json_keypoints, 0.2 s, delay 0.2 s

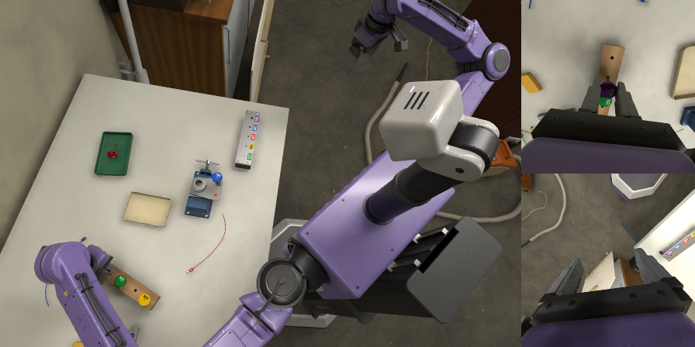R 366 -336 269, 0 0 -100, 0 100 0, 94. L 391 545 73, 0 0 -100, 29 -96 0, 29. Base. Camera 110 334 949, 24 -30 -92, -66 -74 7
{"right": {"points": [366.3, -336.4, 388.8, 366.3, -393.4, 268.8, 366.4, -279.4, 268.9]}, "left": {"points": [391.5, 544.8, 193.4, 398.4, 521.6, 73.4, 384.2, 568.1, 73.4]}, "base": [0.0, 0.0, 0.000]}

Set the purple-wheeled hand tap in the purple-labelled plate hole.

{"right": {"points": [366.5, -336.6, 388.7, 366.5, -393.6, 268.7, 366.5, -279.6, 268.7]}, "left": {"points": [391.7, 545.0, 253.3, 397.7, 525.7, 133.3, 385.5, 564.5, 133.3]}}
